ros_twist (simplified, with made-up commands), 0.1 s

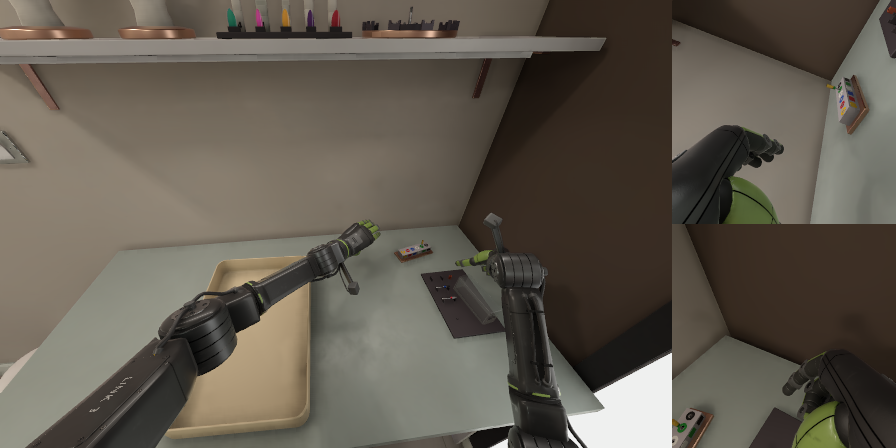R 512 -451 115, 62 20 -76, 23 -97 -7, 40, tips 15 9 124, 15 85 125, 7 44 74, -10 40 66, -22 39 59. L 661 -181 76, 66 -23 -71, -23 84 -49, 96, tips 15 12 123, 21 -106 124, 4 -106 125, -13 -107 122, -28 -104 102. Base. Head -8 38. Camera 109 -15 609, 78 -11 -62, -14 -99 0

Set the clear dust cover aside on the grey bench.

right_twist: {linear: {x: -0.203, y: -0.008, z: -0.015}, angular: {x: -0.28, y: 0.40, z: -0.18}}
right_gripper: {position: 0.041}
right_thumb: {thumb_x: 0.000, thumb_y: 0.000, thumb_z: 0.000}
right_index: {index_x: 0.000, index_y: 0.000, index_z: 0.000}
right_middle: {middle_x: 0.000, middle_y: 0.000, middle_z: 0.000}
right_ring: {ring_x: 0.000, ring_y: 0.000, ring_z: 0.000}
right_little: {little_x: 0.000, little_y: 0.000, little_z: 0.000}
left_twist: {linear: {x: 0.000, y: 0.000, z: 0.000}, angular: {x: 0.00, y: 0.00, z: 0.00}}
left_gripper: {position: 0.096}
left_thumb: {thumb_x: 0.000, thumb_y: 0.000, thumb_z: 0.000}
left_index: {index_x: 0.000, index_y: 0.000, index_z: 0.000}
left_middle: {middle_x: 0.000, middle_y: 0.000, middle_z: 0.000}
left_ring: {ring_x: 0.000, ring_y: 0.000, ring_z: 0.000}
left_little: {little_x: 0.000, little_y: 0.000, little_z: 0.000}
cmd_vel: {linear: {x: 0.000, y: 0.000}, angular: {z: 0.00}}
head: {pan: 0.00, tilt: 0.00}
